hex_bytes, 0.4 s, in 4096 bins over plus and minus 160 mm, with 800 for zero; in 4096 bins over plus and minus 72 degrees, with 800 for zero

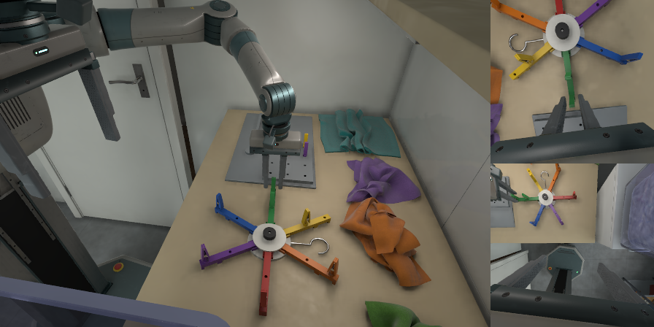R -252 234 322, 0 100 0, -32 0 -95, 128. L 67 536 588, 0 100 -1, -99 0 12, 30. Base. Camera 592, -2 62 79, 100 3 0

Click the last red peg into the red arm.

8008008008008008000006717A067A7FF80380FC3C800800800
